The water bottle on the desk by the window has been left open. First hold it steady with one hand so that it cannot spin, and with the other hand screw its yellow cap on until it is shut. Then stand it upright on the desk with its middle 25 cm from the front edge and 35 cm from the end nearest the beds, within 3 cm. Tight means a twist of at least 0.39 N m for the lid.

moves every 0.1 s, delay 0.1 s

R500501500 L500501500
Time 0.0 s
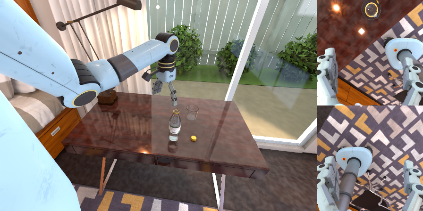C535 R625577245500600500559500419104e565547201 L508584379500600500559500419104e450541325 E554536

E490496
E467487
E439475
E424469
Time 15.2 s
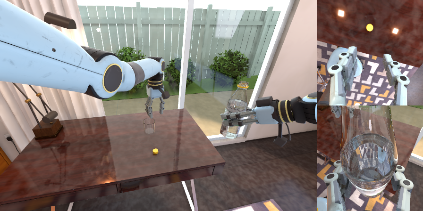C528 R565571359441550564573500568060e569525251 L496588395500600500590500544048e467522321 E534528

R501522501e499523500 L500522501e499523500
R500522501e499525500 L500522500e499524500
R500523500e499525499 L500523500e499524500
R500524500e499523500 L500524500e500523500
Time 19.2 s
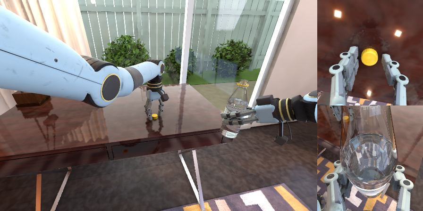C528 R565568358441550564573500568060e567529250 L495590394500600500590500544044e466525321 E534528

L500507500
R500501500 L500501500
hold
hold
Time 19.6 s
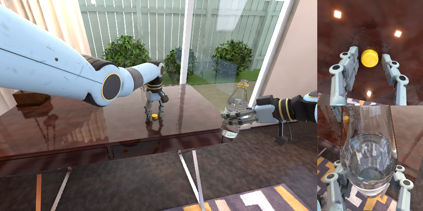C528 R565568358441550564573500568060e567529250 L495591394500600500590500544044e466526321 E534528

hold
hold
hold
L500500501
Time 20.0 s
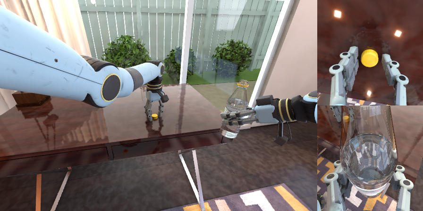C528 R565568358441550564573500568060e567529250 L495591394500600500590500544044e466526321 E534528

L500500501500500500460
L500500501500500500460
L500500500500500500460
L500500500501500500466
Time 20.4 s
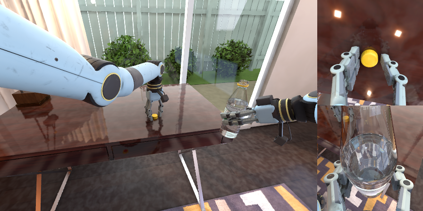C528 R565568358441550564573500568060e567529250 L495590394500600500590500544031e466525321 E534528

hold
L500502500500500500500
L500501500
hold
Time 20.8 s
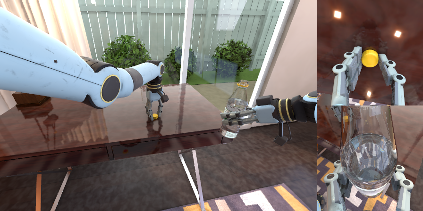C528 R565568358441550564573500568060e567529250 L495590394500600500590500544030e466525321 E534528

hold
hold
hold
hold
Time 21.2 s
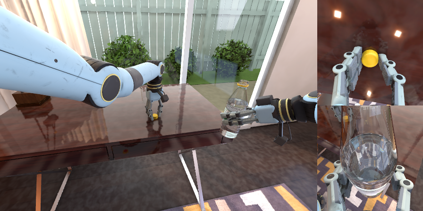C528 R565568358441550564573500568060e567529250 L495590394500600500590500544030e466526320 E534528

R500498500 L500499500
R500492500e500491500 L500493500e500491500
R500483500e500480500 L500484501e500480500
R501474500e500473500 L500475501e500473501
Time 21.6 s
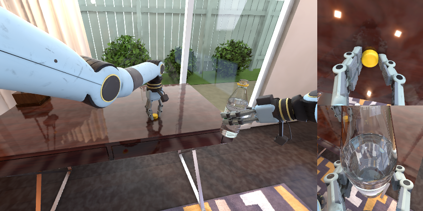C528 R565568358441550564573500568060e567528250 L495590394500600500590500544030e466524320 E534528

R501472500e499475500 L500472500e499475500
R500475500e499477500 L500475500e499477499
R500478500e500477500 L500479500e500476500
R500481500e500476500 L500482500e500475500
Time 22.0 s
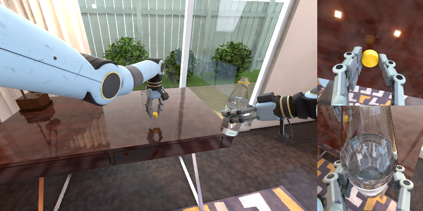C528 R565566359441550564573500568060e567528250 L495588395500600500590500544030e466524321 E534528

R501480500e500476500 L500481500e500476500
R500481500e500476500 L500481500e500476500
R500480499e500476500 L500480500e500476500
R500483500e501475500 L500483500e501474500
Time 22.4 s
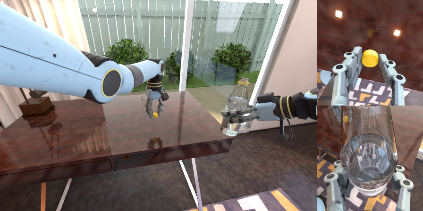C528 R565567359441550564573500568060e567526250 L496589395500600500590500544030e466522321 E534528

R501489500e501478501 L500489500e501477501
Re501488501 L500497500e501488501
hold
hold
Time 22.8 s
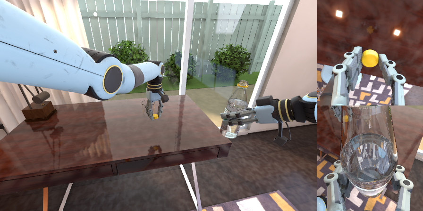C528 R565569359441550564574500568060e568526251 L496591395500600500590500544030e467522321 E534528

hold
R500499500
L503497499500498500500
L508490497500495500500
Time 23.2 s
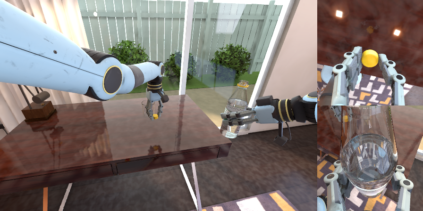C528 R565569359441550564573500568060e568526251 L496591395500600500590500544030e467522321 E534528

L517480494500490500500
L525471491500485500500
L532464488500482500500
L534460486500480500500
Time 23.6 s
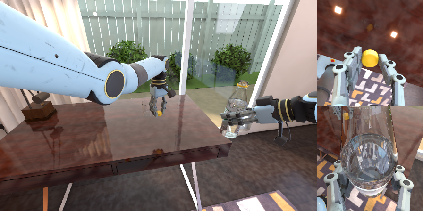C528 R565569359441550564573500568060e568526251 L503582392500600500582500558030e471524319 E534528

L535458486500479500500
L536457486499479500500
L536457486499479500500
L536458485499478500500
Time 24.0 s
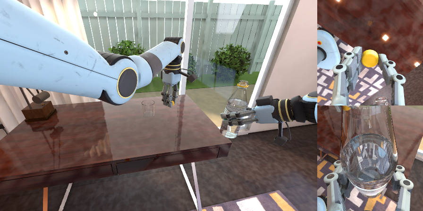C528 R565569359441550564573500568060e568526251 L517564386500600500562500579030e480520317 E534528

L535458485500478500500
L535457486500479500500
L536458485500479500500
L536459484500479500500
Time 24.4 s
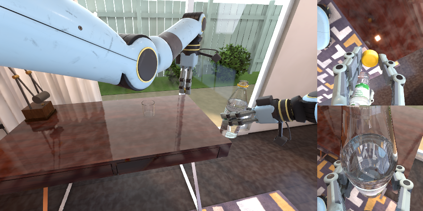C528 R565569359441550564573500568060e568526251 L532547381500600500535500594030e490510316 E534528

L537462483500478500500
L538464480500477500500
L540471477500476500500
L541481473500475500500
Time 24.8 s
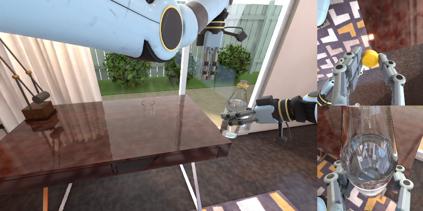C528 R565569359441550564573500568060e568526251 L549530372500600500499500600030e500497313 E534528

L540491470500475499500
L538497469500477499500
L532501473500480499500
L524501479500485500500
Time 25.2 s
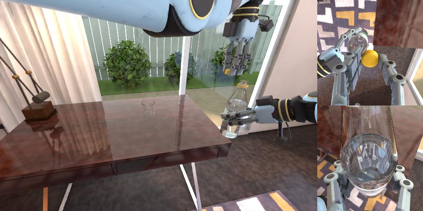C528 R565569359441550564573500568060e568526251 L563528362500600500470500595030e508489307 E534528

L514501487500490500500
L506500494
L501501498500499499500
hold
